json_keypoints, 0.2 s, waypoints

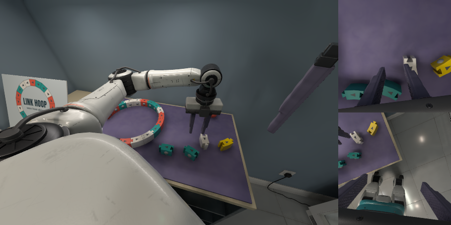R 371 -42 336, 0 0 -100, 0 -100 0, 128. L 461 220 89, -1 1 -100, 67 -75 -1, 44. Base. Head 46 40. Camera 129 61 488, 53 55 -64, 72 -70 0
{"right": {"points": [370.9, -42.2, 456.1, 371.1, 32.0, 336.2, 371.0, -116.0, 335.9]}, "left": {"points": [462.1, 218.9, 209.3, 482.6, 195.8, 89.0, 440.0, 243.5, 89.6]}, "base": [0.0, 0.0, 0.000], "head": [0.800, 0.701]}

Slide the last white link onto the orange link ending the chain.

{"right": {"points": [370.7, -42.1, 456.1, 370.9, 32.2, 336.3, 370.8, -115.8, 336.0]}, "left": {"points": [475.9, 189.4, 202.9, 497.6, 165.9, 82.9, 454.3, 213.0, 82.9]}}
